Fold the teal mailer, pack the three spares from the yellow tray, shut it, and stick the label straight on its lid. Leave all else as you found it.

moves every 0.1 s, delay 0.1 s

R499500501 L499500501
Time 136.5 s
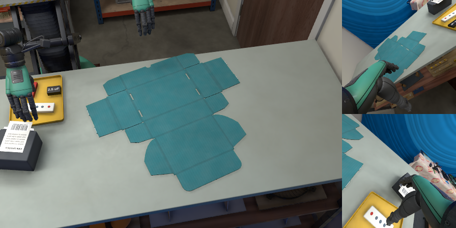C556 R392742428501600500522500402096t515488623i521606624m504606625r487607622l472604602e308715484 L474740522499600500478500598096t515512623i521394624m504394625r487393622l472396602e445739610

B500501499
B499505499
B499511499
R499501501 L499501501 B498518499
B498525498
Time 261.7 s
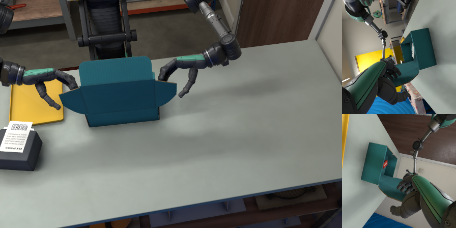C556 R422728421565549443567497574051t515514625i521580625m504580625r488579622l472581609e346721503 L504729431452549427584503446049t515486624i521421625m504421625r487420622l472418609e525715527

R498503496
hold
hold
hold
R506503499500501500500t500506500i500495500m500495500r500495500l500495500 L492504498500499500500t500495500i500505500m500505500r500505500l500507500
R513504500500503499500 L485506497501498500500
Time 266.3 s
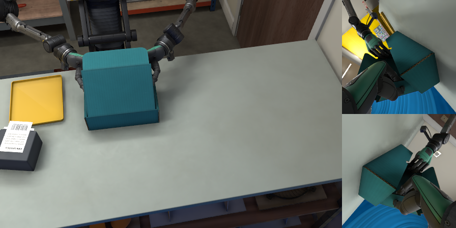C556 R435744445519510402598507520003t515531623i522545624m504552624r488565621l473549609e336741538 L484746450507510401600493506004t515469623i518455624m504445624r487431621l473433609e526742577

R498505497t500499500i500502501m500502500r500502500l500502500
R496504501t500499500m500503500r500503500l500503500
R491505518502500498500t501500499i500505501m500503500r500504500l500503500
R486505538504499496500t501497499i500509501m500507500r500506500l500507500
R487503548507496496500t501490500i500518502m500513501r500511500l499516500
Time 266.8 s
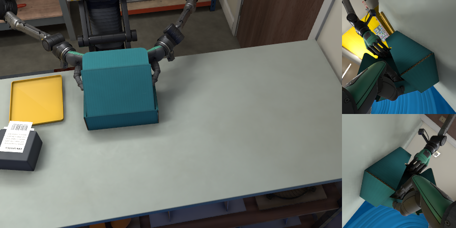C556 R433745449520512403598505521009t515527624i521546624m504555624r488568621l473552609e334741540 L484746450507510401600493506003t514469623i518455624m504445624r487431621l473433609e526742577

R491500546509493498500t500489500i500517500m500512501r500508500l500517500
R498497536510489501500t500495501i500516500m500508501r500503500
R504495528512487503500t499502501r500498500l500507500e480476482
R507490521514489505500t500505501r500496500e490480474 Lt503488497i502510496m500501500
R509486517516492507500t500506500i500502500r500496500e500489472
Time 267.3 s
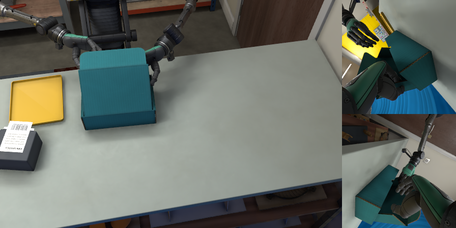C556 R433743470535528410593500536034t515519624i521568625m504568625r488575621l473571610e320730545 L484746450507510401600493506003t514468623i518455624m504445624r487431621l473433609e526742577

R510482510517495508500m500501501r500496500e513501471
R511480505518499508500r500497500e524512469
R511477501518501508500e535517466
R511477499518503509500e540515461
R511476499518503509500
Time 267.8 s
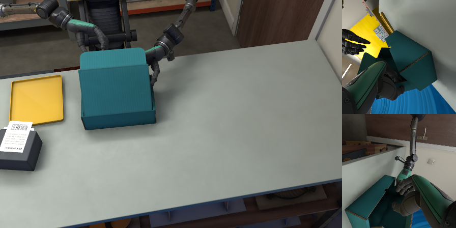C556 R439733475532557425592501540030t515524624i521569625m504569626r488570621l472572610e324728530 L483746450507510401600493506002t514468624i518455623m504446624r487431621l473433609e526742577

R511477498517503509500
R511478497517504509500
R511478496516506509500
R510479492514509509500
R510481488511513508500
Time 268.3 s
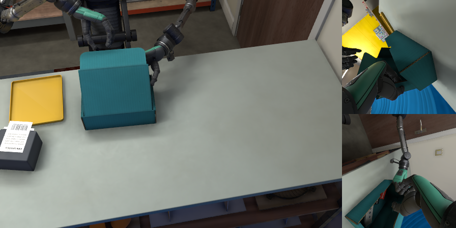C556 R445722475517581444594504533030t515524624i521569625m504569626r488570621l472572610e343727510 L483746450507510401600493506002t514468624i518455623m504446624r487431621l473433609e526742577

R509485484508516507500
R508489482505517506500 Lt502490497i502508497
R506502483505513505500 L499501498t501497499i501503499
R504513486506509504500 Lt500501500i500499500m500499500r500499500
R501513491 L500502498t500502500i498499500m500498500r500498500l500498500
